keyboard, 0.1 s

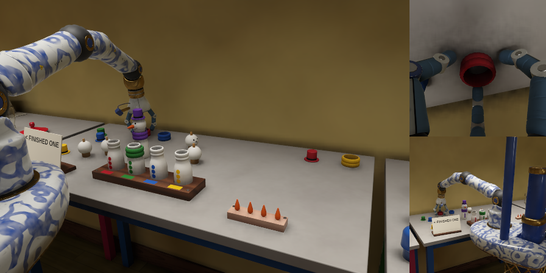R -260 373 1225, 5 99 14, -29 -12 95, 65, tips 0 -40 146, 35 20 147, -35 20 146. Base. Camera 392, -1 31 95, 100 4 0

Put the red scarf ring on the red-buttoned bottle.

> f1 w1 x6 thumb 0 4 0 index -4 -2 0 middle 4 -2 0
